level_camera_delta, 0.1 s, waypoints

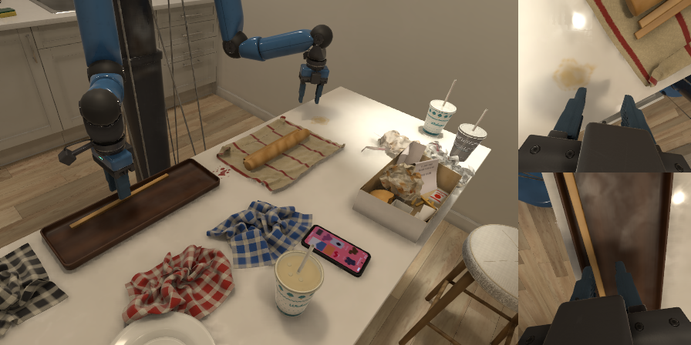R -290 574 612, 0 100 0, 75 0 -66, 30. L 234 548 1136, 0 100 -1, -100 0 -4, 50. Base. Camera 1560, 6 63 78, 100 -9 0

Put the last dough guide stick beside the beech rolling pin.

R494500494500500500492 L500500499500498500500 B500499500
